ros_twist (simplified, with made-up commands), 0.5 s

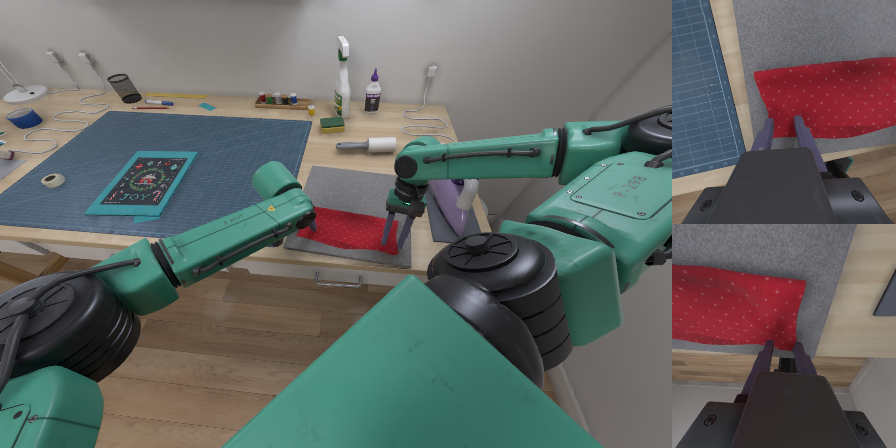R 256 -361 898, -16 27 -95, -79 -61 -4, 30. L 440 -219 897, 15 -27 -95, -79 -61 5, 30. Camera 110 -50 1403, 45 -38 -81, -64 -77 0

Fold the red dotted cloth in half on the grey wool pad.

right_twist: {linear: {x: -0.011, y: -0.005, z: 0.163}, angular: {x: 0.03, y: 0.12, z: 0.03}}
right_gripper: {position: 0.080}
left_twist: {linear: {x: 0.004, y: 0.007, z: 0.164}, angular: {x: 0.03, y: -0.06, z: 0.02}}
left_gripper: {position: 0.080}
